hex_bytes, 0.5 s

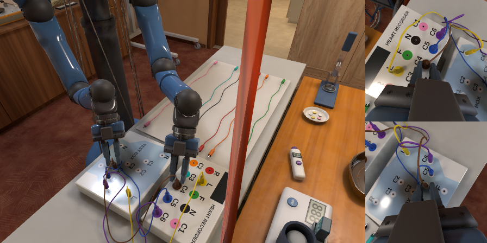R -230 608 506, 11 82 -56, -98 0 -19, 21. L -22 598 432, -14 82 -55, -97 0 25, 22. Base. Camera 677, -1 66 75, 100 1 0

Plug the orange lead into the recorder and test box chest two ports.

9AC78E54C7DA7A06DA8C48F77B54BD8697608B18C3800800800
